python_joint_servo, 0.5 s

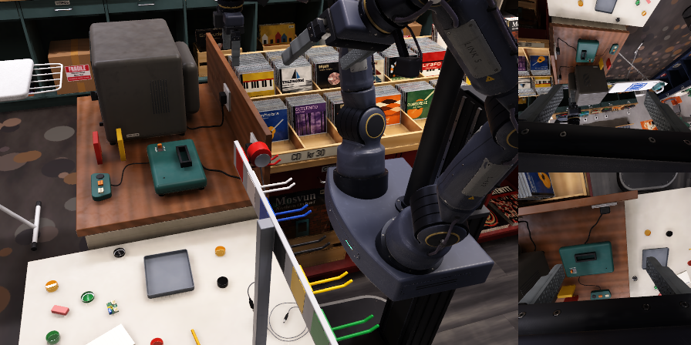R joints -15 8 -26 66 -17 102 -15, 401 -381 542, 0 0 -100, 0 100 0, 110. L joints -17 3 1 45 11 106 -61, 375 184 761, 36 -59 -72, 93 25 25, 110. Torso joints 569. Base. Camera 650 824 1052, -22 -77 -60, -97 25 3
right.servo_j([-0.268, 0.138, -0.454, 1.158, -0.291, 1.786, -0.254])
right.gripper.move(0.110)
left.servo_j([-0.305, 0.050, 0.016, 0.781, 0.190, 1.845, -1.059])
left.gripper.move(0.110)
torso.move(0.569)
base.move(0.000, 0.000, 0.000)

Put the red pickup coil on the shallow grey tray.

right.servo_j([-0.265, 0.139, -0.456, 1.157, -0.290, 1.785, -0.257])
left.servo_j([-0.308, 0.051, 0.018, 0.780, 0.188, 1.843, -1.056])
base.move(0.028, 0.140, -0.100)
